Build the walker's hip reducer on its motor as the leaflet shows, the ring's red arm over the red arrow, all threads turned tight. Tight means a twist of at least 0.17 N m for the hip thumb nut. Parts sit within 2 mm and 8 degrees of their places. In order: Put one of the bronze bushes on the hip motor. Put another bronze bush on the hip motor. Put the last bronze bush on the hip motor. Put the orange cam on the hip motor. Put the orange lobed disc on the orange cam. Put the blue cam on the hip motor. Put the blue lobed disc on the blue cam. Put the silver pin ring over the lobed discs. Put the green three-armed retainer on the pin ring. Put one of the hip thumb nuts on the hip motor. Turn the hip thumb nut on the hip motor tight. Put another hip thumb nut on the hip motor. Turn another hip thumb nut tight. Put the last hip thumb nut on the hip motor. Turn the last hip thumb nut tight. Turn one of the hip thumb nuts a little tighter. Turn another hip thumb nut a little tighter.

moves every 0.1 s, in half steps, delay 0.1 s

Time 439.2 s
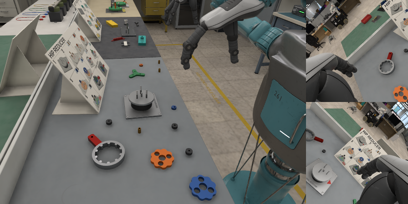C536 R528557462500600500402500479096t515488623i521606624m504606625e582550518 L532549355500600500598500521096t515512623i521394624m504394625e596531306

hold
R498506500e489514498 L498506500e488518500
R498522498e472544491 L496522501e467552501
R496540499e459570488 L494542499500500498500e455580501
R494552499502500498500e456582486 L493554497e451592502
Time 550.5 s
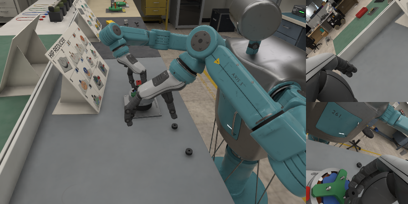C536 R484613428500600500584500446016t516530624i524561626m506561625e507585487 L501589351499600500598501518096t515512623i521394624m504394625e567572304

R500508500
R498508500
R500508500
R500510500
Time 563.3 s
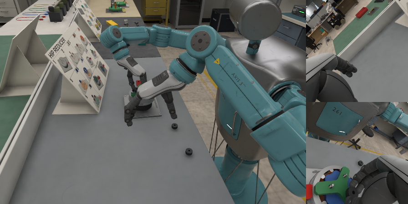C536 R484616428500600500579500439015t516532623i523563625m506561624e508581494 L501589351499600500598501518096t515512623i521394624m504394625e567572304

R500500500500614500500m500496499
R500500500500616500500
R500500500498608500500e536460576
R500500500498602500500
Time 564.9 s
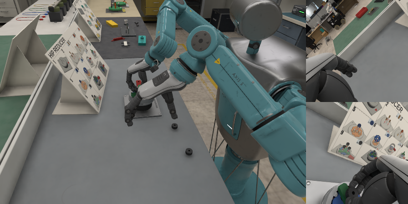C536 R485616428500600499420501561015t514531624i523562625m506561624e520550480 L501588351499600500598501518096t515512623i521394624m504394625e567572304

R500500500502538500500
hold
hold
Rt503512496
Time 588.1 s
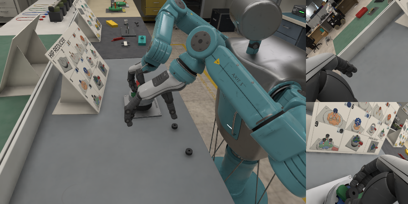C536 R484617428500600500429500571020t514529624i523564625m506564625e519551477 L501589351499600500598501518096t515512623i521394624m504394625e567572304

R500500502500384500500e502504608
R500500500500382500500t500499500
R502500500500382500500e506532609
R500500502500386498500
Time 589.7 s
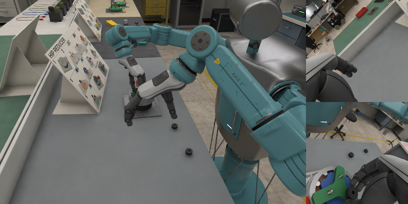C536 R484617428501600499578499437025t515527624i524566626m506567626e508582493 L501589351499600500598501518096t515512623i521394624m504394625e567572304

Rt500505500
R500500502t500504499i499499499m500499499
R500500500502512500500t501510497i499496498m500497498
R498500500500554500500t502515495i499493498m500494497
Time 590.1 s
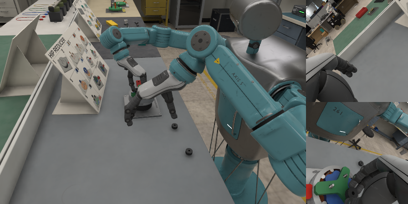C536 R484617428500600500582500443018t515530625i524563625m506562625e508581490 L501589351499600500598501518096t515512623i521394624m504394625e567572304

R500500502500594502500t503520493i499491497m500492496e515496603
R500500502500614502500t503520493i498490497
R502498500500616500500t503521493i498488496m499491497
R502498500498610500500t504521493m499491497e536460578
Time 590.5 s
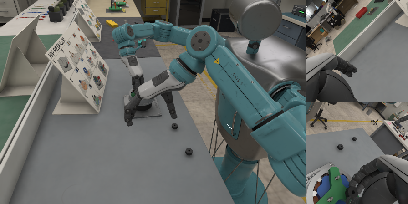C536 R484617429499600501529502404015t514532624i524562625m507561624e511580506 L501589351499600500598501518096t515512623i521394624m504394625e567572304

R502498500496602501500e535442552
R502498500498596500500t505520493m500493497
R502500500498592500500t505518494i497491497m500494497
R502500500498592500500t505517494
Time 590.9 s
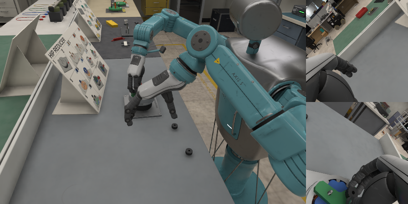C536 R484617429500600500449501414014t513532624i524561625m506560624e518568518 L501588351499600500598501518096t515512623i521394624m504394625e567572304

R500498500500594500500t505516495i498492498e510440467
R500500498500596500500e507432445
R500500498500604502500t505517495i499491497
R500500500502614502500t505516495e497448405
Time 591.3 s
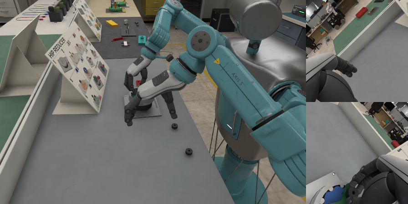C536 R485617429501600499405501468014t514532624i524561625m506561624e520556509 L501588351499600500598501518096t515512623i521394624m504394625e567572304

R498500498502618502500
R500500500502620502500e497474386
R500498500502620502500t506515495i498494498
R500498500502618500500
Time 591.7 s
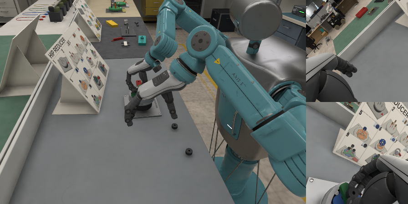C536 R485617428500600499415501552014t511532624i525560625m506561624e519550485 L501589351499600500598501518096t515512623i521394624m504394625e567572304

R500498500502584500500t509515495i498493498e499510425
R500498498502536502500
Rt512515495i498491497
hold
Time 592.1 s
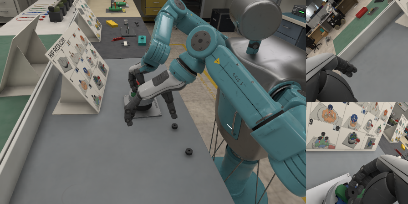C536 R485617429500600500440500580013t510533623i525561625m506560624e519551476 L501588351499600500598501518096t515512623i521394624m504394625e567572304

Rt511513497i498492497m500495498
Rt505506499i499496499m500498499
Rt499500500i500501500m500501500
Rt500499500
Rt501498500i500502500m500501500
Rt502498500i500502500m500502500
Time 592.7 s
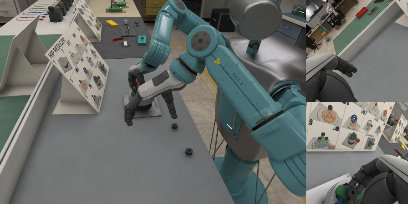C536 R485617429500600500440500580016t508531623i525563625m506562624e519551476 L501589351499600500598501518096t515512623i521394624m504394625e567572304

Rt501497500i500504500m500503500
Ri500503500m500503500
hold
Rt503499500
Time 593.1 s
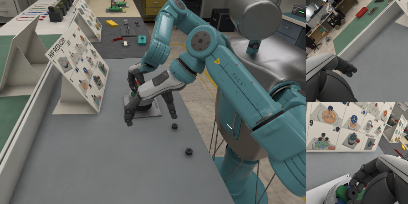C536 R485617428500600500440500580023t510528623i525567625m506565624e519551476 L501589351499600500598501518096t515512623i521394624m504394625e567572304

Rt504499501i499501500m500501501
Rt504499501m500501501
hold
Rt502499500m500501500
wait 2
R500484500
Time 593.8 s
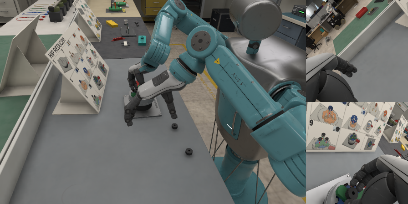C536 R485617428500600500440500580026t515526624i524567625m506567625e519551476 L501589351499600500598501518096t515512623i521394624m504394625e567572304

R502462500t500499500i500501500m500502500
R510458488500492500500t500496500i500504500m500504500
R521472471500480500500
R530488459500464500500
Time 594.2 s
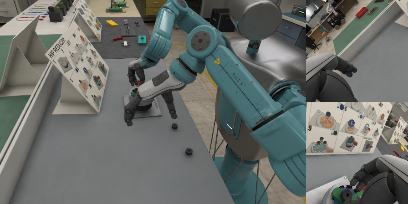C536 R485611427500600500438500578029t515525624i524569625m506569625e521549476 L501588351499600500598501518096t515512623i521394624m504394625e567572304

R535498452500452500500
R540506447500438500500e507490503
R542510445500428500500e504492509
R542510447500424500500e499498515
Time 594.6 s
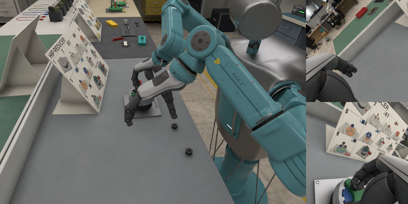C536 R493610417500600500415499553034t515522624i524571625m506571625e522547475 L501589351499600500598501518096t515512623i521394624m504394625e567572304

R540512447498422498500e493506518
R539512449498422498500e490510522
R537510452500422498500e486516523
R535510452500422498500e484520522
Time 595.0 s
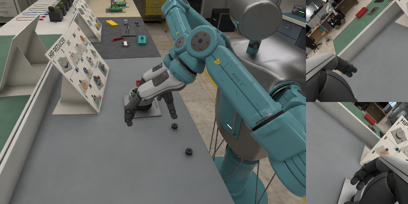C536 R503612405500600500400500490034t515522624i524571625m506571625e521548479 L501589351499600500598501518096t515512623i521394624m504394625e567572304

R534512454498422500500e482526520
R536510454498422500500e481530516
R536510454500422498500e480534510
R535512452500422498500e476542505
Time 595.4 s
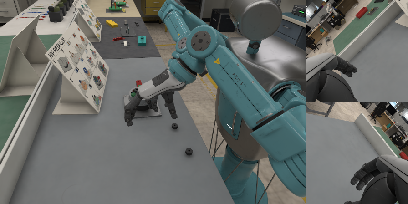C536 R510614396499600500418500443034t515522624i524571625m506571625e518552482 L501589351499600500598501518096t515512623i521394624m504394625e567572304

R533512452498422498500e479542496
R535512452498422498500
R537512450500422500500
R538512445500422500500
